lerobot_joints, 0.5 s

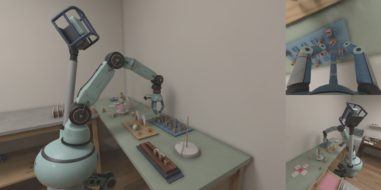R joints -1 20 88 0 60 -40, 511 10 85, -1 0 -100, 75 66 -1, 28, tips 0 -21 146, 19 11 146, -19 11 147. Torso joints 135. Base. Camera -83 -887 458, 46 86 -22, 88 -47 -2
{"j1.pos": -1.1, "j2.pos": 20.4, "j3.pos": 88.1, "j4.pos": -0.3, "j5.pos": 60.2, "j6.pos": -39.8, "grip.pos": 19, "thumb_x.pos": 0.0, "thumb_y.pos": -21.4, "thumb_z.pos": 146.4, "index_x.pos": 19.2, "index_y.pos": 11.3, "index_z.pos": 146.2, "middle_x.pos": -18.5, "middle_y.pos": 11.2, "middle_z.pos": 146.8, "t1.pos": 135.3, "forward.pos": 0.0, "left.pos": 0.0, "turn_left.pos": 0.0}

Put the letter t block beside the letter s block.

{"j1.pos": -1.1, "j2.pos": 21.8, "j3.pos": 90.9, "j4.pos": -0.7, "j5.pos": 55.8, "j6.pos": -36.5, "grip.pos": 11, "thumb_x.pos": 0.0, "thumb_y.pos": -16.7, "thumb_z.pos": 144.5, "index_x.pos": 14.7, "index_y.pos": 8.0, "index_z.pos": 144.4, "middle_x.pos": -12.7, "middle_y.pos": 7.1, "middle_z.pos": 144.3, "t1.pos": 135.3, "forward.pos": 0.0, "left.pos": -0.1, "turn_left.pos": 0.0}
